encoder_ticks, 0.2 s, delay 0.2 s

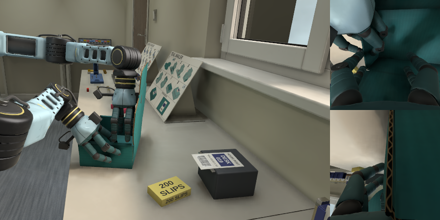R joints 70 30 -94 116 24 -97 8, 501 -96 43, 69 -21 -69, 23 97 -7, 10, tips 18 -6 128, 19 20 129, -19 13 130, -19 -9 129. L joints 84 3 -83 57 90 -85 -52, 537 -49 86, -4 -19 -98, 26 94 -20, 90, tips 19 53 131, 19 -53 131, -19 -52 131, -19 53 131. Torso joints 549. Base. Camera 455 -757 397, 27 91 -31, 96 -26 6
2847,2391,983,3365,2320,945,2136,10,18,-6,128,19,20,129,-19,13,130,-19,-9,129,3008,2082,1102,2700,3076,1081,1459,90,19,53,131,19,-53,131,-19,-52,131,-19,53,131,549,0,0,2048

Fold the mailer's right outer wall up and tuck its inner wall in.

2843,2391,981,3355,2324,954,2135,0,18,11,118,19,-8,115,-19,-21,108,-19,21,109,2994,2076,1096,2681,3069,1088,1439,90,19,54,131,19,-53,131,-19,-53,131,-19,54,131,548,0,0,2048
